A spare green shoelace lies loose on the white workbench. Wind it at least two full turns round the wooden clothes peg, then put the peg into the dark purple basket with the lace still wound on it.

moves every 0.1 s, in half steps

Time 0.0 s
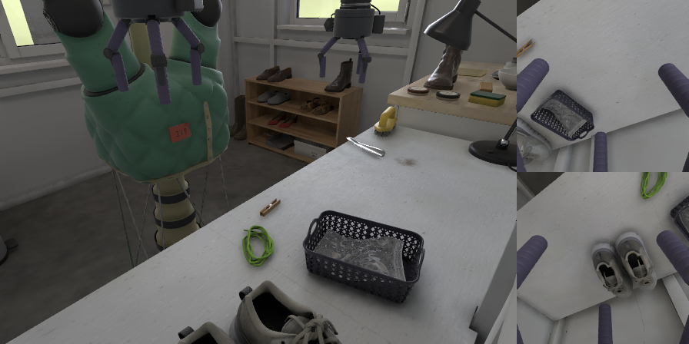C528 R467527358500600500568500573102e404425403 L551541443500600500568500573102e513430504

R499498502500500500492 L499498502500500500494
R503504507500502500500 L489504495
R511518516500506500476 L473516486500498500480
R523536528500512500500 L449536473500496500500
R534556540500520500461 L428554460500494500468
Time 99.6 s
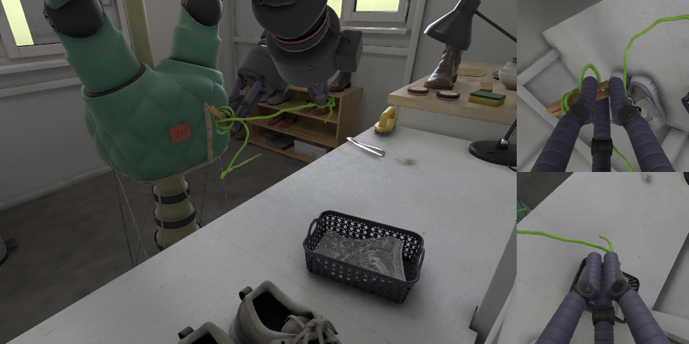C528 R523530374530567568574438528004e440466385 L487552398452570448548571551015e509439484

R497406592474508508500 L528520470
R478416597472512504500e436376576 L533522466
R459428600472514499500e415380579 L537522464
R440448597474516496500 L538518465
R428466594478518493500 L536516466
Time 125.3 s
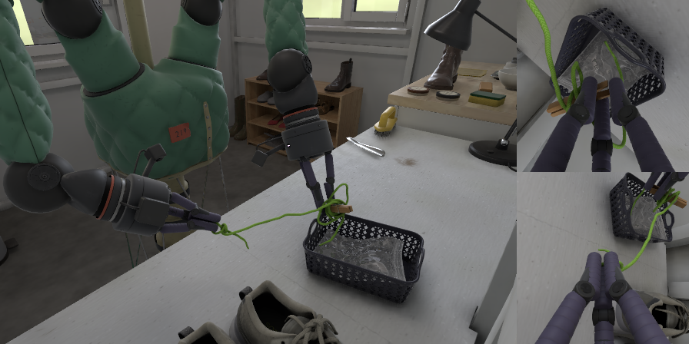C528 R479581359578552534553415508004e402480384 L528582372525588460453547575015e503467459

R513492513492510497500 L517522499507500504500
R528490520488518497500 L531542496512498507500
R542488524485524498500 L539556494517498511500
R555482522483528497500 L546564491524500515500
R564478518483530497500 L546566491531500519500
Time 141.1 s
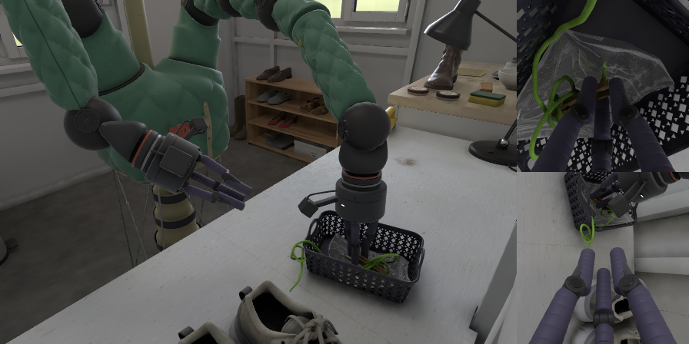C528 R491571363585552500552415508018e403468399 L543606365506599492447510584015e511502441

hold
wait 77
R510510499
R522524495500500500504
R540546489
R552562485500500500507
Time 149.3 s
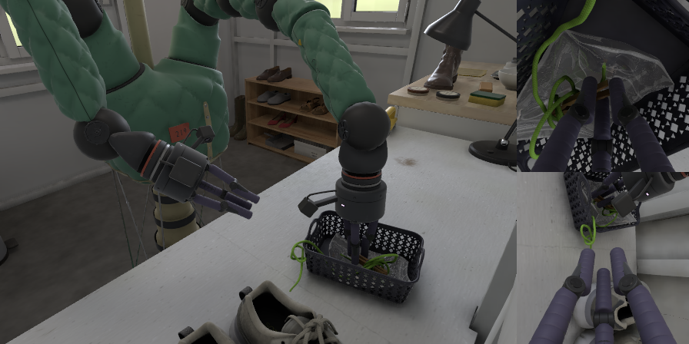C528 R495576361585552500552415508021e405471397 L543606365506599492447510584015e511502441

R558574482
R560576483
R550562484
R537544490
R519524495
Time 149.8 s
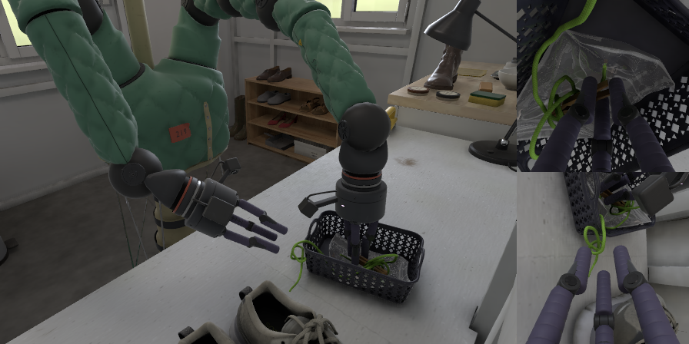C528 R505590358585552501552415508025e414485391 L543606365506599492447510584015e511502441

hold
hold
hold
hold
hold
hold
R501496503
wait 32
R506500501
R513506501
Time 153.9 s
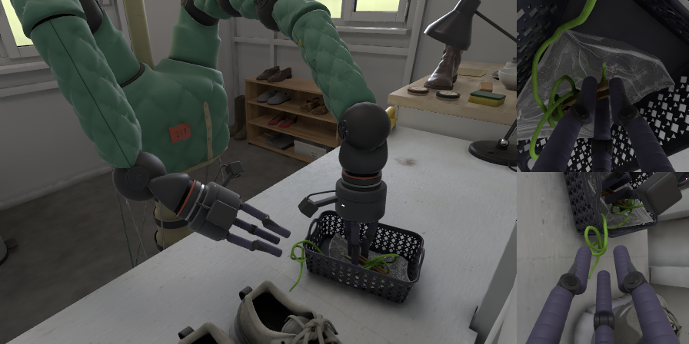C528 R506591358585553500552415508025e415487391 L543606365506599492447510584015e511502441

R524512503
R530518505
R529516506
R522512507
R511504505
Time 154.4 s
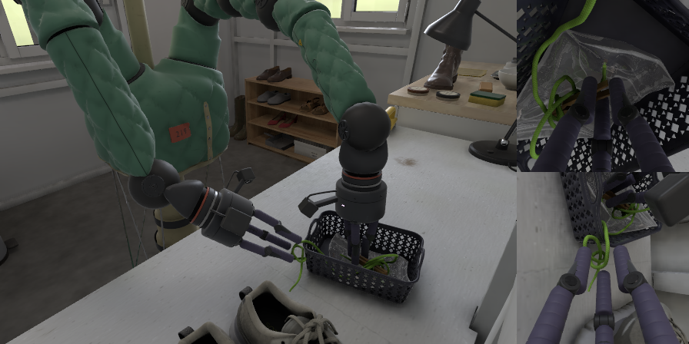C528 R511594358585553500552415508025e419491391 L544606365506599492447510584015e511502441

hold
hold
R501498503500500500475
hold
hold
hold
